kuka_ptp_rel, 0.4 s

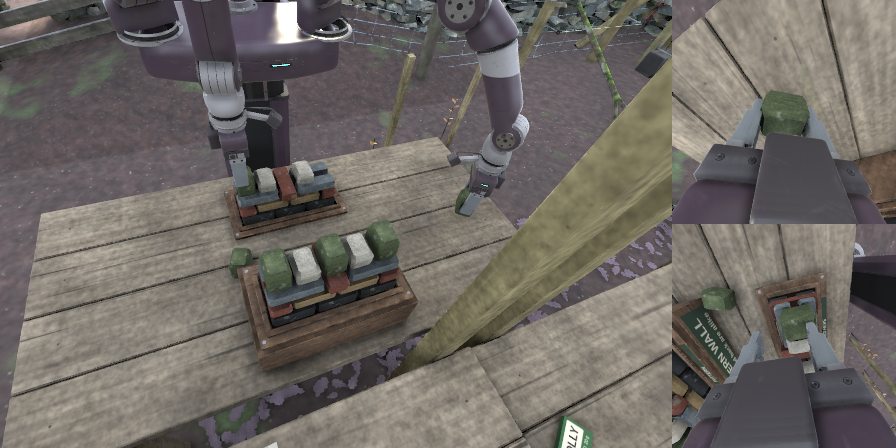R joints -30 35 19 125 37 0 77, 302 -52 978, 0 0 -100, -100 -9 0, 62. L joints 44 63 29 53 0 34 15, 406 522 879, -1 0 -100, 86 -52 -1, 57. Torso joints 857. Base. Camera 877 -15 1513, -57 21 -79, 24 97 8

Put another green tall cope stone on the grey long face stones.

R: PTP_REL {A1 5.08, A2 18.14, A3 -26.63, A4 7.42, A5 -3.28, A6 0.82, A7 1.85}
R: GRIP(67.0)
L: PTP_REL {A1 -2.42, A2 -8.31, A3 6.89, A4 9.19, A5 -0.40, A6 -8.09, A7 6.84}
L: GRIP(46.7)
SET_torso({t1 13.9})
